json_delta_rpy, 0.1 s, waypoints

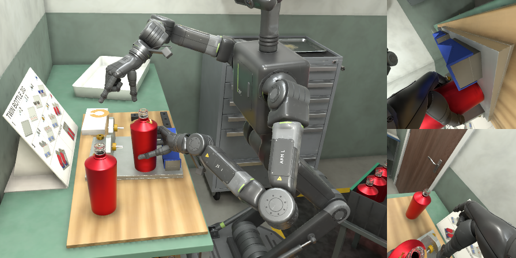R 524 82 285, 18 10 -98, 86 47 21, 72, tips 15 -12 123, 15 106 124, 6 44 74, -10 40 66, -22 39 59. L 452 75 97, 95 -13 -30, 14 99 3, 72, tips 16 0 125, 20 -92 128, 4 -83 126, -12 -88 122, -28 -95 107. Base. Camera 554 1194 762, -21 -86 -46, -98 21 5

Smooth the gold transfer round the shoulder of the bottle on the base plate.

{"right": {"position": {"x": -16.9, "y": 18.6, "z": -0.6}, "rotation": {"roll": 0.1, "pitch": 0.0, "yaw": 0.9}, "grip": 0.76, "thumb": {"thumb_x": 0.2, "thumb_y": -0.2, "thumb_z": 0.3}, "index": {"index_x": 0.4, "index_y": 0.4, "index_z": -0.4}, "middle": {"middle_x": 0.0, "middle_y": 0.1, "middle_z": 0.0}, "ring": {"ring_x": -0.1, "ring_y": 0.0, "ring_z": 0.1}, "little": {"little_x": 0.2, "little_y": 0.0, "little_z": 0.0}}, "left": {"position": {"x": -0.2, "y": -0.4, "z": 0.8}, "rotation": {"roll": 0.2, "pitch": 0.5, "yaw": 0.0}, "grip": 0.59, "thumb": {"thumb_x": 1.0, "thumb_y": -54.2, "thumb_z": -9.0}, "index": {"index_x": 0.0, "index_y": 27.4, "index_z": -0.1}, "middle": {"middle_x": 1.0, "middle_y": 17.8, "middle_z": -5.8}, "ring": {"ring_x": 0.0, "ring_y": -1.7, "ring_z": 0.0}, "little": {"little_x": 0.1, "little_y": 3.1, "little_z": 0.8}}, "base": {"forward": 0.0, "left": -0.1, "turn_left": 0.0}}
